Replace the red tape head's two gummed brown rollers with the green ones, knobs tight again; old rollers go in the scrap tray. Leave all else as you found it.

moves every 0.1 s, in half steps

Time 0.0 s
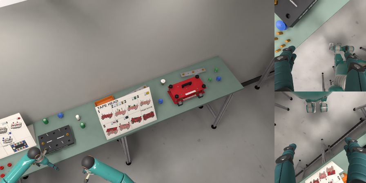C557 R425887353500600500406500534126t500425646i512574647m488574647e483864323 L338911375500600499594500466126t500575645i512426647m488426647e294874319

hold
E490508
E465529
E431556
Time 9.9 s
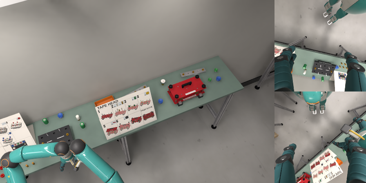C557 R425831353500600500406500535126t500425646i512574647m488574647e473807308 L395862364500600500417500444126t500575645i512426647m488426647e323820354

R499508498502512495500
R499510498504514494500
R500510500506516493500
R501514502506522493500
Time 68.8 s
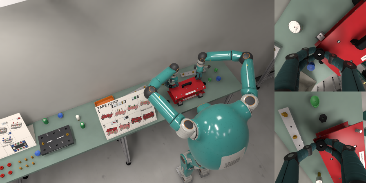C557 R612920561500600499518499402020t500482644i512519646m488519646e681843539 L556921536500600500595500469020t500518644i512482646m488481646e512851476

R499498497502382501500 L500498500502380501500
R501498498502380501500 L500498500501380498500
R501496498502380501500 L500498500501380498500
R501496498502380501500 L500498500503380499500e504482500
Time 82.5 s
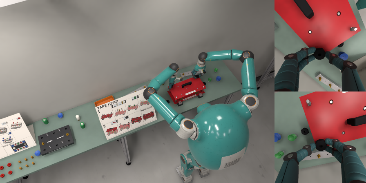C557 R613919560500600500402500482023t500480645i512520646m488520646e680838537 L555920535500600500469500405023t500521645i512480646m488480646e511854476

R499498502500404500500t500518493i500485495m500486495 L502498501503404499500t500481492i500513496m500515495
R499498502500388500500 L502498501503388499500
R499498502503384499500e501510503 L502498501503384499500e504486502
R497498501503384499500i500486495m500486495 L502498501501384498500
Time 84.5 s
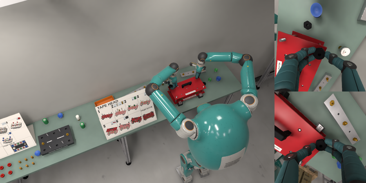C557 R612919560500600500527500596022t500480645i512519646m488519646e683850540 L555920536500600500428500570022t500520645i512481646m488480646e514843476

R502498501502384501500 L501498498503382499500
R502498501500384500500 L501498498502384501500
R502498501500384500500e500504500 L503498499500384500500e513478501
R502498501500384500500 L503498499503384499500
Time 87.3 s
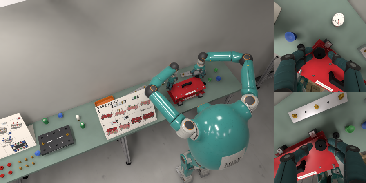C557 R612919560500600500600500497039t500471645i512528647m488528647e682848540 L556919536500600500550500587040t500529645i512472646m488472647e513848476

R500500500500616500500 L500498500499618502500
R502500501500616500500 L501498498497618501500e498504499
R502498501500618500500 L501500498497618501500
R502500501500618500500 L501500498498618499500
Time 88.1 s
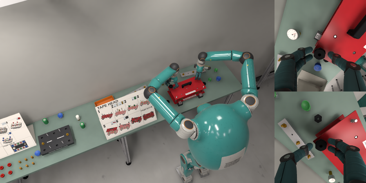C557 R612918560500600500469500405039t500471645i512528647m488528647e681842539 L556919535500600500569500428040t500529645i512472646m488472647e511853476

R501500498500616500500 L498498499497618501500e498502499
R501498498499616502500 L497498501497618501500
R501500498500618500500 L497500501497618501500
R501500498498610499500e491482494 L500502500498610499500
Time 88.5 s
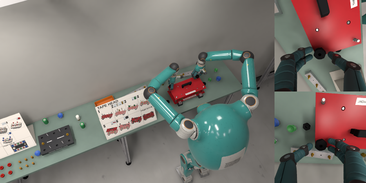C557 R613918560500600500407500462039t500471645i512528647m488528647e680839538 L556919535500600500489500401040t500529645i512472646m488472647e511854476

R500500500500570500500 L500500500500568500500
R499500502500526500500 L498500499500524500500
L500500500500504500500
hold
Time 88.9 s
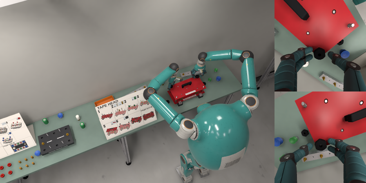C557 R612919560500600500400500493039t500471645i512528647m488528647e679837537 L555919535500600500459500409040t500529645i512472646m488472647e511855476

hold
hold
R501498498500498500500t500508500i500491500m500492500 Lt500492500i500508500m500509500
R501498498500496500500t500512500i500488500m500488500 L500500500500496500500t500488500i500512500m500512500
R500498500500494500500t500512500i500488500m500488500 L500500500500494500500t500488500i500512500m500512500
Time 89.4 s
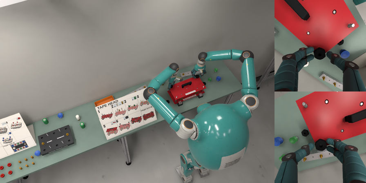C557 R613918560500600500400500491028t500477645i512522647m488522647e679837537 L555919535500600500460500408028t500523646i512478647m488478647e511855476

R500500500500490500500t500502499i500498499m500498499 L500500500500490500500t500497499i500502499m500502499
R500502500500484500500t500508496i500494497m500494497 L500500500500484500500t500491496i500505498m500507497
R500502500500470500500t500516493i500488495m500488495 L500500500500470500500t500487494i500508496m500510495
R499500502500436500500t500518492i500486495m500486495 L502500501500436500500m500510496
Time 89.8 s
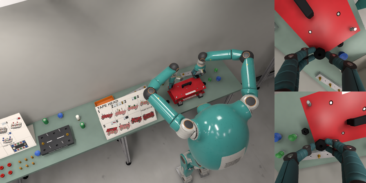C557 R612918560500600500402500478023t500480645i512520646m488520646e680838537 L555919535500600500473500404023t500521645i512480646m488480646e511855476

R499498502502404501500t500518493i500485495m500486495 L502498501503404499500t500487495i500510497m500511496
R499498502502388501500 L502498501503388499500m500511497e503486499
R499498502500384500500 L502498501503384499500t500486495i500510497m500512497
R497498501500384500500m500486495 L502498501503384499500t500484494i500511496m500513496
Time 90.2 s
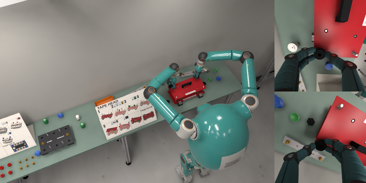C557 R612918560500600500437500422022t500480645i512519646m488520646e681841538 L556919535500600500538500408023t500520645i512481646m488480646e511853476

R497498501500384500500 L501498503503384499500t500482493i500513496m500515495
R498498499502384501500e501508503 L501498503501384498500t500481492i500514495
R498498499502384501500 L501498503501384498500e506486502
R498498499500384500500 L501498503502384501500
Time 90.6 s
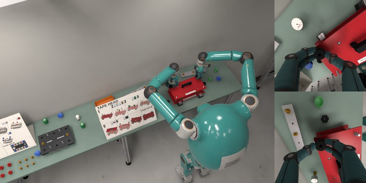C557 R612918560500600500528500404022t500480645i512519646m488520646e682844539 L556919536500600500598499479022t500520645i512481646m488480647e512851476

R498498499500384500500 L501498503502384501500
R499498497502384501500 L499498502503384499500
R499498497502384501500 L499498502503384499500
R499498497500384500500e500506500 L499498502503384499500e504484500
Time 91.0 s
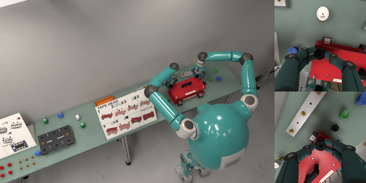C557 R612918560500600500591500459022t500480645i512519646m488520646e682847540 L556919536500600500580500561022t500520645i512481646m488480647e513849477

R499498497500382500500 L499498502503384499500
R501498498500382500500 L500498500503384499500
R502498496500384500500 L500498500503382499500
R502498496502384501500 L500498500503384499500
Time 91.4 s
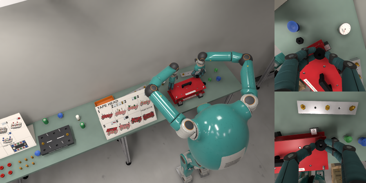C557 R612918560500600500590500543022t500480645i512519646m488520646e683849540 L555919536500600500505500600022t500520645i512481646m488480646e513846476

R502498496502384501500e504504502 L500498500503384499500e506482500
R503498499500384500500 L500498500501384498500
R503498499500384500500 L500498500501384498500
R503498499500384500500 L500498500502384501500
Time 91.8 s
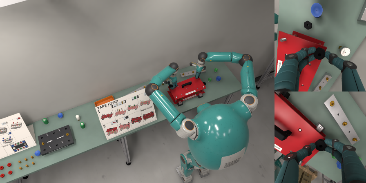C557 R612918560500600500526500596022t500480645i512519646m488520646e683851541 L555919536501600500428501569022t500520645i512481646m488480646e514843476

R503498499500384500500e503504499 L500498500502384501500
R504498502500384500500 L500498500503384499500
R504498502502384501500 L500498500503384499500e509476499
R502498501502384501500 L500498500502384501500
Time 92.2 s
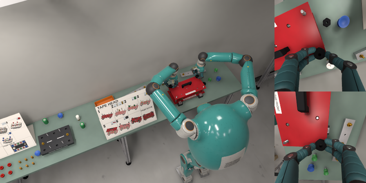C557 R612918560500600499453500588022t500480645i512519646m488520646e684853541 L555919536501600500400501501022t500520645i512481646m488480646e516839476

R502498501500392500500 L502498501502392501500
R502498501500432500500e499498497 L502498501502432501500
L500498500500474500500
R502498501500496500500
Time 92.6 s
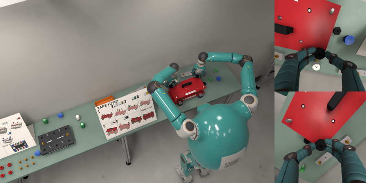C557 R612918560500600500410500544022t500480645i512519646m488520646e684853541 L555919535500600500418500442022t500520645i512481646m488481646e517837476

hold
hold
Rt500514495i500489497m500489497 L499498502500502500500t500488496i500509498m500510497
R500498500500504500500t500505499i500496499m500496499 L499498502500504500500t500496499i500503499m500504499
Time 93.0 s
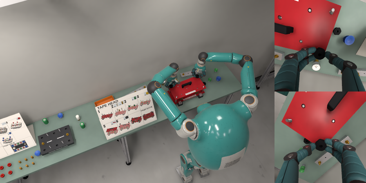C557 R612918560500600499410500544022t500480645i512520646m488520646e684853541 L555919536500600500418500442022t500520645i512481646m488481646e517837476

R500498500500510500500t500499500i500501500m500501500 L499498502500508500500t500501500i500499500m500499500
R500498500500520500500t500498500i500502500m500502500 L499498502500520500500t500502500i500498500m500498500
R500500500500552500500t500497500i500503500m500503500 L500500500499554502500t500502500i500497500m500496500
R500500500500588500500t500496500i500504500m500504500 L500500500499588502500t500503500i500496500m500495500
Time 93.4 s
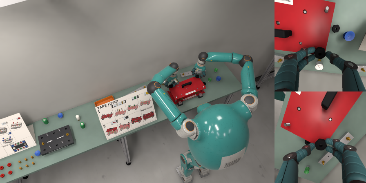C557 R612918560500600500417500555027t500478645i512522647m488522647e684853541 L555919536500600500412500453027t500523646i512479647m488479647e517838476

R498500499500606500500t500494500i500506500m500505500 L500500500497606501500t500506500i500494500m500493500
R498500499500608500500 L499500502497608501500m500495500
R498500499498608499500e496488498 L501502503497608501500
R498500499498610499500t500498500 L502500501498608499500
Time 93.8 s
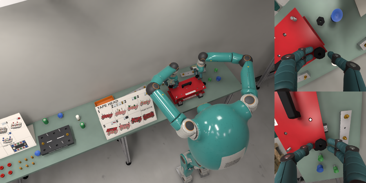C557 R612918560500600500488500599038t500472645i512527647m488527647e684852540 L555919536500600500407500537039t500529646i512473647m488473647e515842476

R498498499500610500500m500501500 L500500500500610500500
R500500500500608500500 L500500500499610502500
R500500500500608500500e498488499 L502500501499608502500
R499500502500610500500 L502498501497608501500
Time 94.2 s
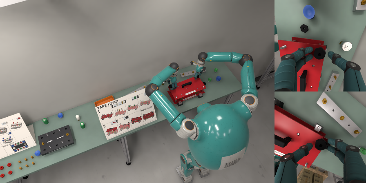C557 R612918560500600500564500577040t500471645i512528647m488528647e683850540 L555919536500600500463500593039t500529646i512472647m488472647e514845476

R499500502500610500500 L500500500497608501500e497508501
R499498502500608500500 L502498501500610500500
R500498500500608500500 L503500499500610500500
R500500500500602500500 L501500498497602501500
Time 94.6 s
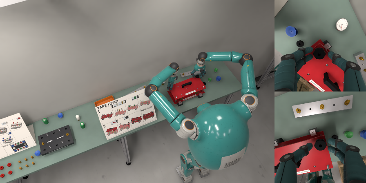C557 R612918560500600500600500507040t500471645i512528647m488528647e682848540 L556919536500600500542500591039t500529646i512472647m488472647e513847476

R499500502500564500500e499490497 L500500500497564501500
R499500502500524500500
hold
hold
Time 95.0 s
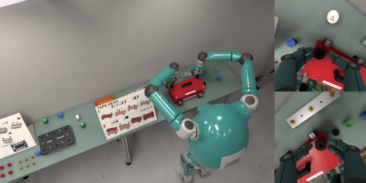C557 R612918560500600500597500478040t500471645i512528647m488528647e682847540 L556919536500600500566500576039t500529646i512472647m488472647e513848477

R500500500500498500500t500504500i500495500m500496500 Lt500495500i500504500m500505500
R500500500500496500500t500512500i500487500m500488500 L501500498500498500500t500488500i500512500m500512500
R501500498500494500500m500488500 L501498498500494500500t500488500i500512500m500512500
R501500498500490500500t500502500i500498500m500498500 L500498500502490501500t500497499i500502499m500502499
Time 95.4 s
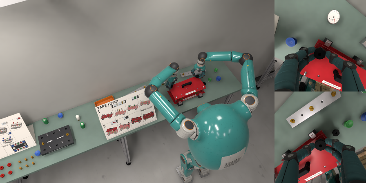C557 R612918560500600500598500480025t500478646i512520647m488520647e682847540 L556919536500600500564500577025t500522646i512479647m488480647e513848476

R500500500500482500500t500507497i500495497m500496498 L500500500502482501500t500492497i500505498m500505498
R500500500500470500500t500514494i500489495m500491496 L500500500501470498500t500485493i500510495m500511495
R501500498500436500500t500519492i500485494m500487495 L499498502501438498500t500481492i500514495m500514495
R501498498500402500500 L497498501500406500500e504484500
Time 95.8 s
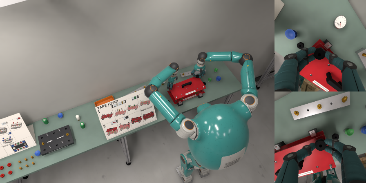C557 R612918560500600500600500507023t500479645i512519646m488519646e682848540 L556919536500600500541500591022t500520645i512480646m488481646e513848476

R501498498500386500500t500518493i500486495m500487496 L498496499502392501500t500482493i500514496m500514496
R501498498500382500500e504504500 L498496499503388499500
R501498498502382501500 L498496499503388499500
R501498498502382501500 L498496499503388499500m500514495
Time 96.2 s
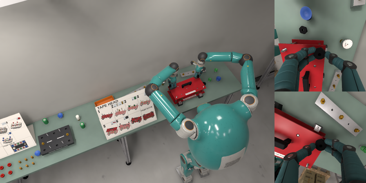C557 R612918560500600500560500580022t500480645i512519646m488519646e683850540 L555919536500600500462500593022t500520645i512481646m488481646e514844476

R503498499500382500500 L500498500502388501500
R503496499500382500500 L499496497503386499500
R503496499500382500500e502504501 L499496497503386499500e507478499
R503496499500382500500 L501496498501388498500
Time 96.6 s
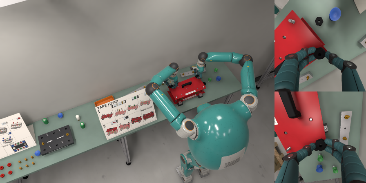C557 R612918560500600500466500594022t500480645i512519646m488519646e684852541 L555919536500600500403500524022t500520645i512480646m488481646e515841476

R502496501500384500500 L501496498503388499500
R502496501500392500500 L501494498502396501500
R501492498500430500500 L501490498500434500500
R501494498500474500500 L501494498500474500500
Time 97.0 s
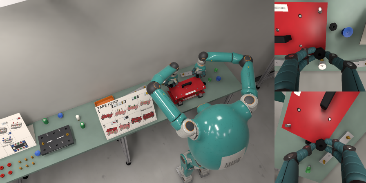C557 R612917560500600500418500557022t500480645i512519646m488519646e684853541 L555918536500600500406500466022t500520645i512480646m488481646e516838476

R500494500 L500496500
R500496500500500500500
hold
L500500500
R500498500500502500500 L500498500500502500500
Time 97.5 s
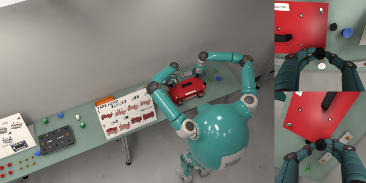C557 R612916560500600500417500556022t500480645i512519646m488519646e684853541 L555917536500600500407500464022t500520645i512480646m488481646e516838475

R500488500500508500500 L500486500500508500500
R503474499500520500500 L500470500500518500500
R510462497500544500500e509472493 L500450500498538499500
R521458491500566500500e519466490 L498436499498558499500
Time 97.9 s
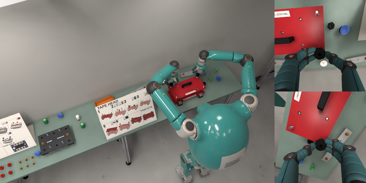C557 R613913559500600500424500565022t500480645i512519646m488519646e685850540 L555913536500600500404500473022t500520645i512480646m488481646e516836474

R541468484500582500500e540472486 L497416503499578502500
R558486478498590499500e559480483 L493404506499594502500
R566494475498594499500 L488398514497602501500
R569500474498596499500 L476412523497604501500
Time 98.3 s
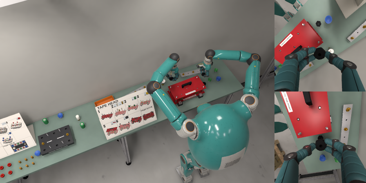C557 R624907555500600500484500599022t500480645i512519646m488519646e696845537 L553892537500600500409500543022t500520645i512480646m488481646e517831472

R567504473500596500500 L464460535497604501500
R564510474500596500500 L457518543497604501500
R561524477498594499500e557494471 L463568537497604501500
R556536479498594499500e552500473 L477594525500606500500
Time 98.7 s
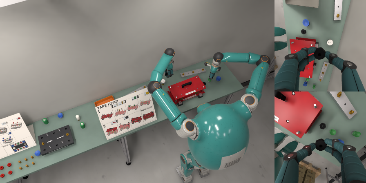C557 R637909550500600500545500589022t500480645i512519646m488519646e710843531 L546890545500600499456501590022t500520645i512480646m488481646e518837477

R546548482500596500500e536504480 L488604513500606500500
R536558486500596500500 L493608508499604502500
R523562492500596500500 L495604507501604503500
R516570493497596501500 L496606505500604500500
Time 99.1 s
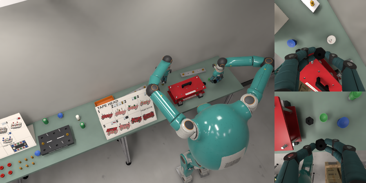C557 R646922546500600500595500530022t500480645i512519646m488519646e716846528 L544915547500600500541500591022t500520645i512480646m488481646e515850479

R510572496499594502500 L497604503498602499500e497554507
R505570498500590500500 L499600502500596500500e501550507
R501562498500566500500 L499584502500570500500
R500552500500538500500 L500568500500542500500
